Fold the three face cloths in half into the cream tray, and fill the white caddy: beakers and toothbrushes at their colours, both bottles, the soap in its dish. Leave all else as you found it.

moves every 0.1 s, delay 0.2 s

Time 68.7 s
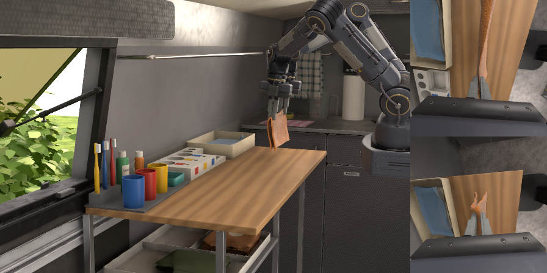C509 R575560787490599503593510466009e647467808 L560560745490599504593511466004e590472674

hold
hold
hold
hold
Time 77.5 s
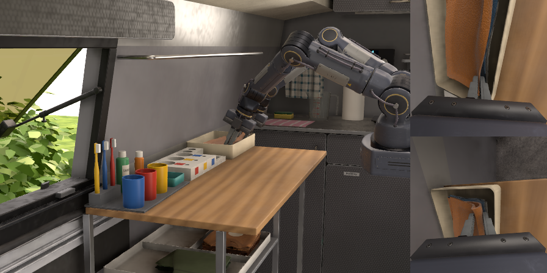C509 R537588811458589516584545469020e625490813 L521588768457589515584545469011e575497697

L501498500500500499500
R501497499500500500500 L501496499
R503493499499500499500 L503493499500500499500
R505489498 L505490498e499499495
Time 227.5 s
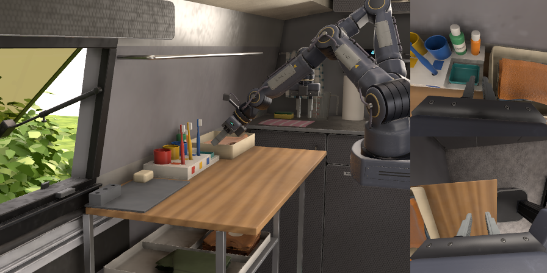C509 R596563786500600500594500465030e661460781 L509582748433571522531500595017e605492712

hold
L512488485501500500513
L523479470501500500528
L520480461
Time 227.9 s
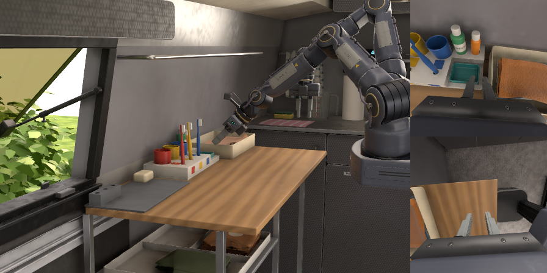C509 R596563786500600500594500465030e661460781 L510581747433571522531500595017e606491712

L509488458499500500526
L498494457
L491497459500500500506
L487498459
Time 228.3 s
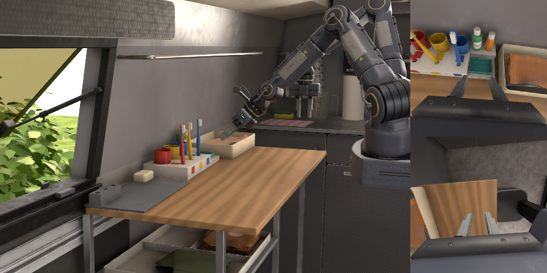C509 R596563786500600500594500465030e661460781 L516574730433571522531500595051e608477702

L487498460500501500507
L487498459
L486498458500500500506
L486499459
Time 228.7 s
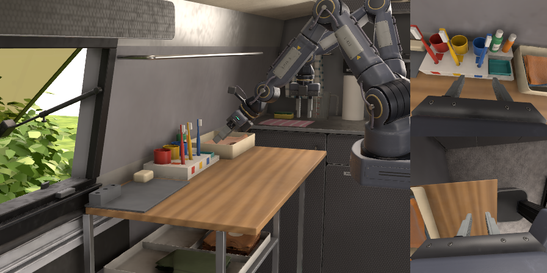C509 R596563786500600500594500465030e661460781 L510573713433571523532500595064e597470688

L487499459500500500506
L487499460
L486499460500500500506
L486499461500501500500
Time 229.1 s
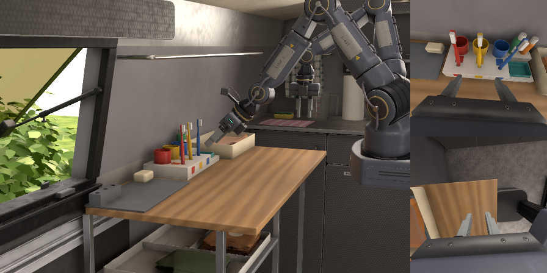C509 R596563786500600500594500465030e661460781 L504573695433571523532500595076e587467671

L487499463
L485499464
L483499465
L481500467
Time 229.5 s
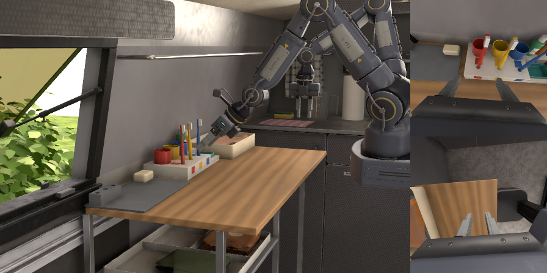C509 R596563786500600500594500465030e661460781 L498573678433571523533500594082e580467653

L479500470
L475500474
L471500477
L469501483
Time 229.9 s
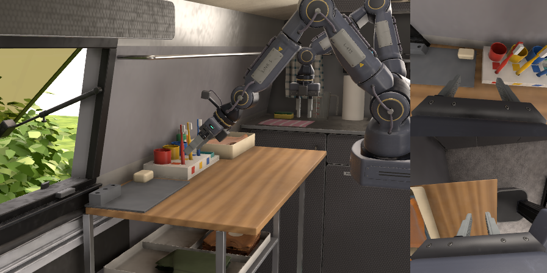C509 R596563786500600500594500465030e661460781 L489573665433571523533500594082e575470637

L469503489
L471506498
L474509503
L475513506
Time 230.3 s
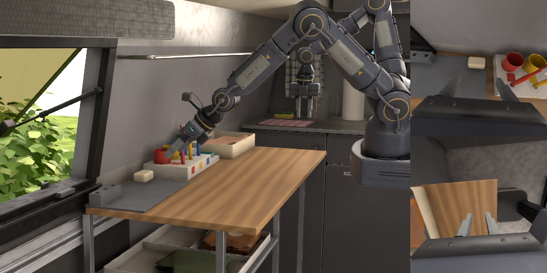C509 R596563786500600500594500465030e661460781 L475575658433571523533500595082e569478626

L476515506
L479515506
L484512505
L491506503
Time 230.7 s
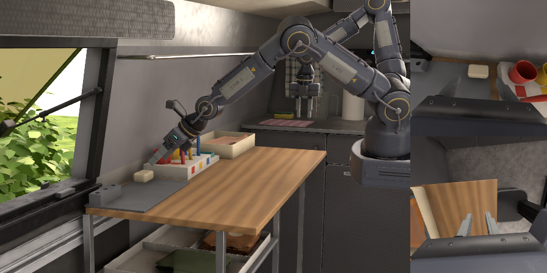C509 R596563786500600500594500465030e661460781 L463581661434571523533500594082e561489627

hold
hold
hold
hold
hold
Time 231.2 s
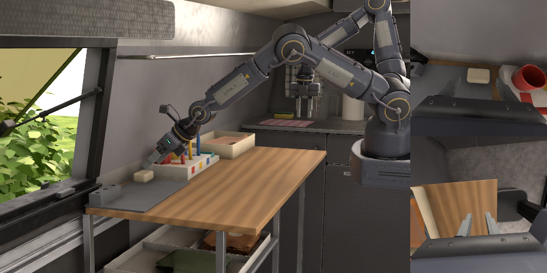C509 R596563786500600500594500465030e661460781 L460583662433571523533500594082e558494628

hold
L502499501
hold
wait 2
L496504501
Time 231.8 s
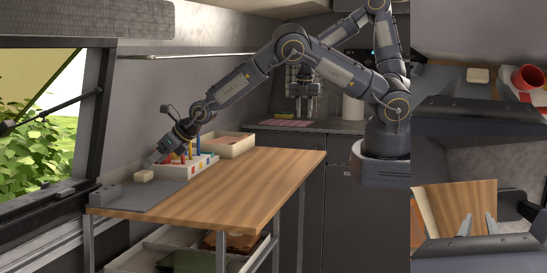C509 R596563786500600500594500465030e661460781 L460583662433571523533500594082e558494629

L491509503500500500497
L489513504
L488513505
L489512504
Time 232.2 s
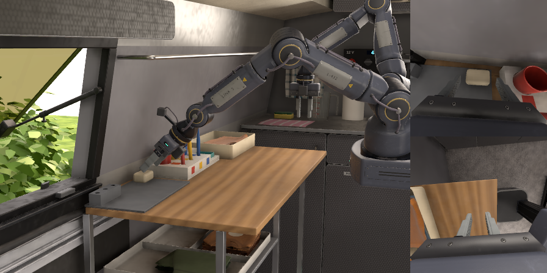C509 R596563786500600500594500465030e661460781 L457586663434571523533500594082e557497629

L491509503500500500497
L496504502
hold
L501499500
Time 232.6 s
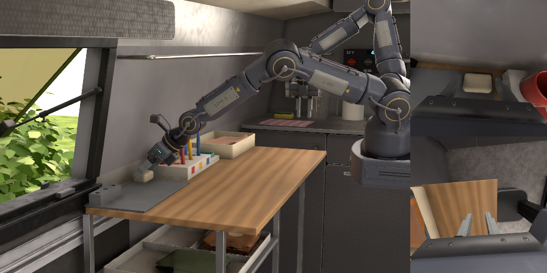C509 R596563786500600500594500465030e661460781 L453591665434571523533500594078e553504631

hold
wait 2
L501499500500500501496
hold
hold
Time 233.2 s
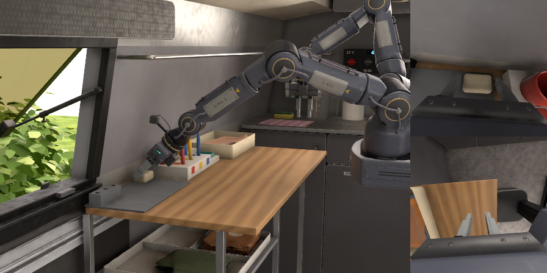C509 R596563786500600500594500465030e661460781 L452592665434571523533500594078e553505631

L501498499
hold
L501499500500500500496
hold
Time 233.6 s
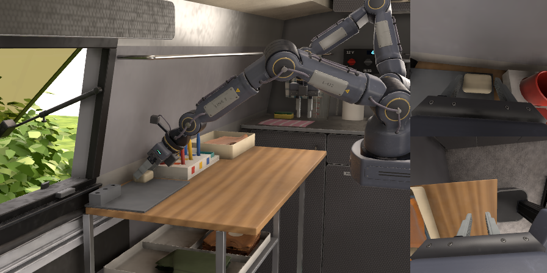C509 R596563786500600500594500465030e661460781 L452591665433571523533500594074e553505631

L501499500501500500496
hold
L501499499500500500496
hold
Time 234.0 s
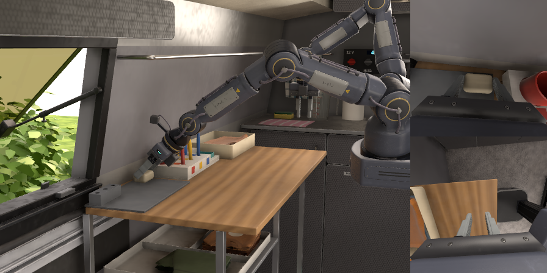C509 R596563786500600500594500465030e661460781 L452591665433571524533500594067e553505631

hold
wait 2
L502495499
L503491499
L505487499
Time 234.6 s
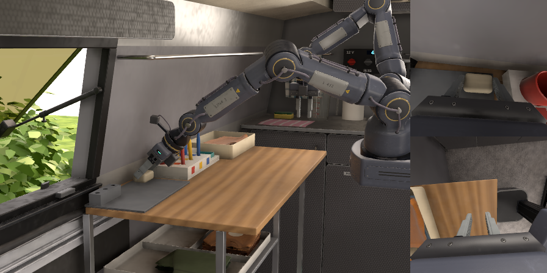C509 R596563786500600500594500465030e661460781 L453591665433571524533500594066e553505630

L507486498
L510485497
L513484496
L517483494
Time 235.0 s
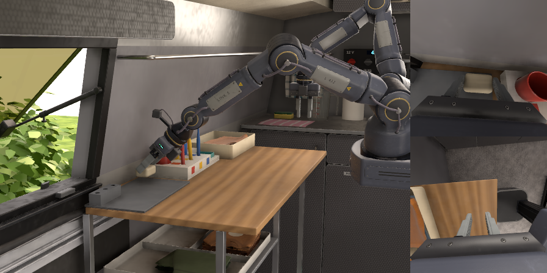C509 R596563786500600500594500465030e661460781 L455586664433571523533500594066e555501630

L522483493
L527485493
L531487492
L534489492
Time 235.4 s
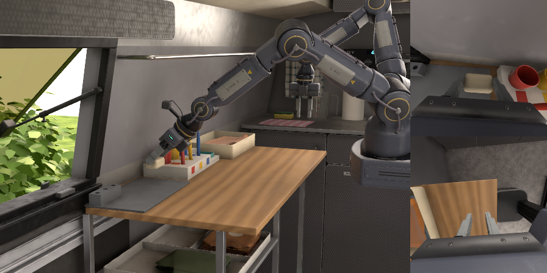C509 R596563786500600500594500465030e661460781 L463579661433570523533500594066e560491628

L535490494
L535493500
L534496507
L532498514
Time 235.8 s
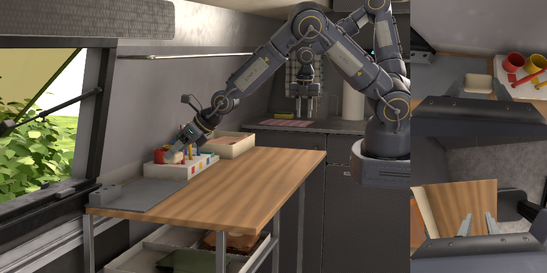C509 R596563786500600500594500465030e661460781 L477575659433570523533500594066e568480626

L530498519
L526499524e510486536
L523499528e509489540
L521499532e509492540
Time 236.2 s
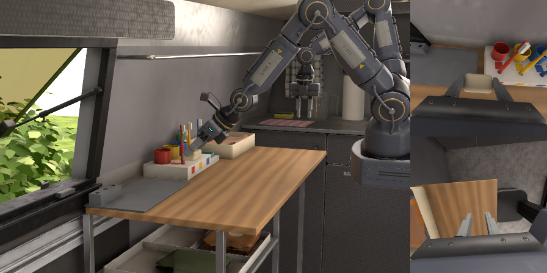C509 R596563786500600500594500465030e661460781 L491575665433571523533500595066e574471634

L519499533e510495538
L517499535e511497539
L515499535e512499540
L514499535500499500500e513500539
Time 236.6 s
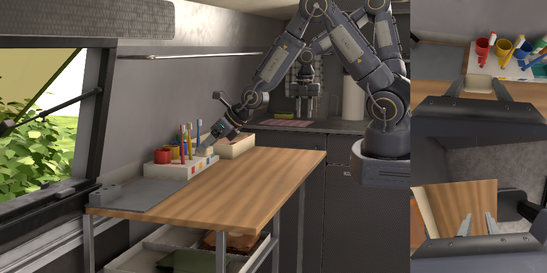C509 R596563786500600500594500466030e661460781 L499574680433571523533500594066e579467651

L514499536
L514499536
L514500535
L514500534
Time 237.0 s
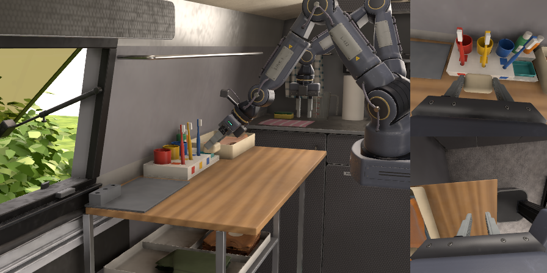C509 R596563786500600500594500465030e661460781 L505574696433571523532500595066e585467669

L513499534500499500500
L512499533
L512499533
L510499533
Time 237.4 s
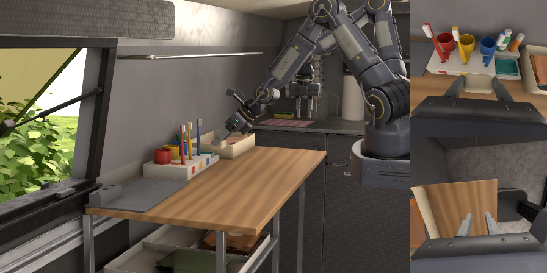C509 R596563786500600500594500466030e661460781 L511574711433571522531500595066e594469684

L506499533
L500500531
L495501529
L490502524
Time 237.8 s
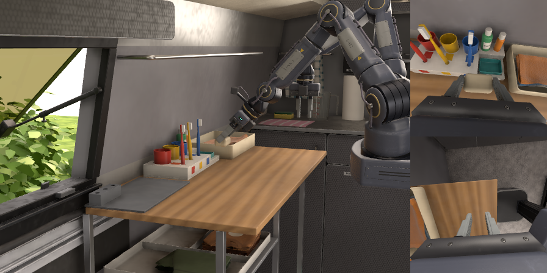C509 R596563786500600500594500465030e661460781 L514574726433571522531500595066e603474696

L486503519
L483505515
L482507511
L483508508
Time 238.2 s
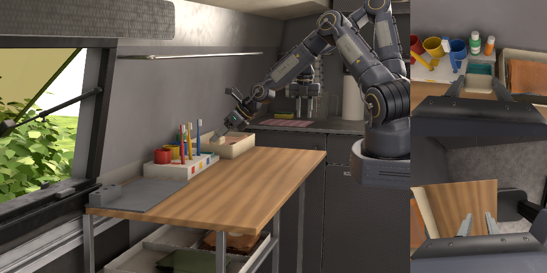C509 R596563786500600500594500465030e661460781 L509576737433571522531500595066e603481704

L484509505
L487509504
L491508502
L495504501
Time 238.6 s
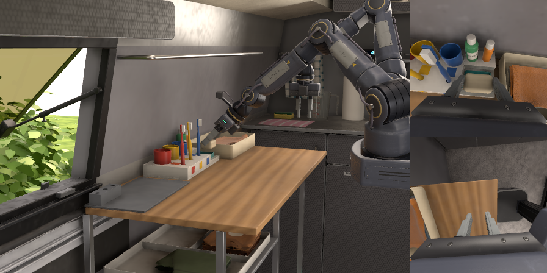C509 R596563786500600500594500465030e661460781 L501580740433571522531500595066e598488706

hold
hold
hold
hold
hold
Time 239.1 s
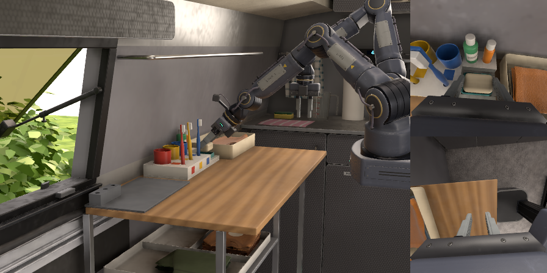C509 R596563786500600500594500465030e661460781 L499582741433571522531500595066e595491707

L501499498
hold
L500499498
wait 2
L498503500
L496508501
L496510501
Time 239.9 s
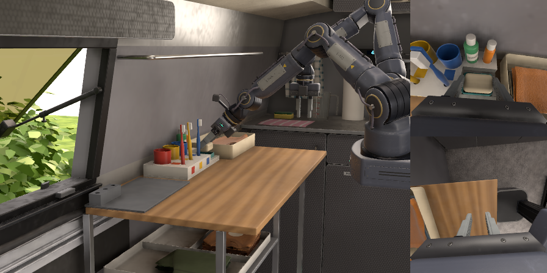C509 R596563786500600500594500465030e661460781 L499582741433571522531500595066e595490706

L497508500
L499506499
L500504499
L501502499
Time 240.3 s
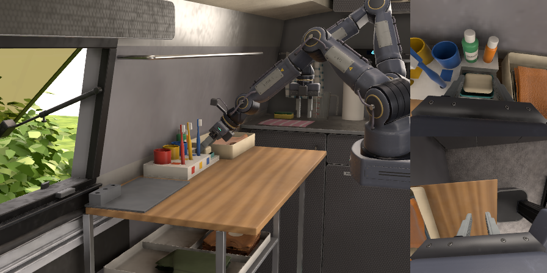C509 R596563786500600500594500465030e661460781 L497586742433571522531500595066e593494708

L501501499
hold
hold
hold
